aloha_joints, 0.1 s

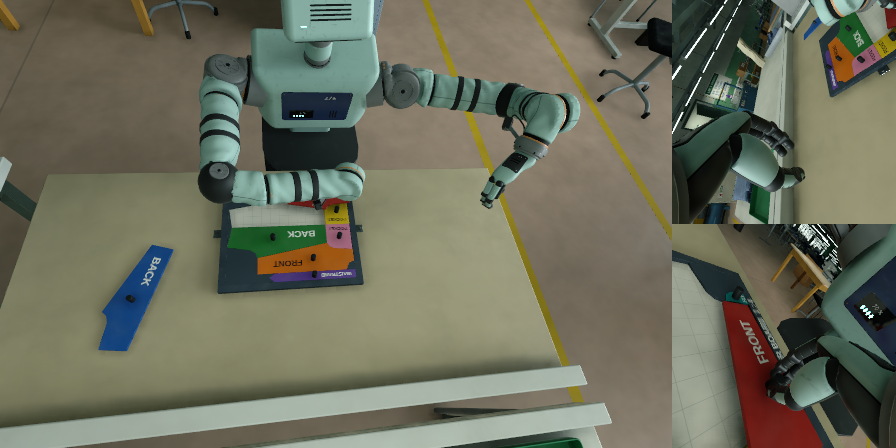R joints 101 26 -80 104 -99 124 31, 315 -18 864, -2 -8 -100, -89 -45 6, 5, tips 13 29 104, 21 49 106, 5 45 105. L joints 41 91 10 104 -101 95 122, 493 367 1084, 28 9 -96, -56 83 -9, 24, tips 13 -21 104, 20 -58 106, 6 -58 105. Torso joints 155. Base. Camera 852 -103 1692, -46 15 -88, 12 99 11
[0.715, 1.584, 0.182, 1.819, -1.770, 1.657, 2.122, 0.30, 0.013, -0.021, 0.104, 0.020, -0.058, 0.106, 0.006, -0.058, 0.105, 1.761, 0.461, -1.392, 1.815, -1.719, 2.159, 0.536, 0.06, 0.013, 0.029, 0.104, 0.021, 0.049, 0.106, 0.005, 0.045, 0.105, 0.155, 0.000, 0.000, 0.000]

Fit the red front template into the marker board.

[0.716, 1.585, 0.181, 1.819, -1.770, 1.657, 2.122, 0.30, 0.013, -0.021, 0.104, 0.020, -0.058, 0.105, 0.006, -0.058, 0.105, 1.758, 0.445, -1.410, 1.809, -1.734, 2.153, 0.551, 0.00, 0.015, 0.038, 0.101, 0.018, 0.039, 0.103, 0.005, 0.043, 0.104, 0.155, 0.000, 0.000, 0.000]
